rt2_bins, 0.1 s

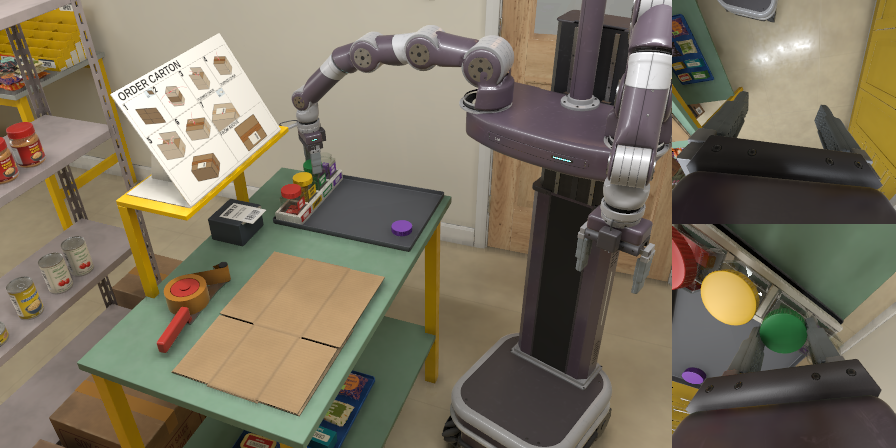R 198 -707 110, -1 1 -100, -44 -90 -1, 58. L 398 304 303, 0 0 -100, 0 100 0, 94. Base. Camera 1380 639 1080, -57 -61 -56, -69 72 -8

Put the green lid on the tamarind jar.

0 128 128 128 128 128 128 110 128 128 128 128 128 128 0 128 128 128
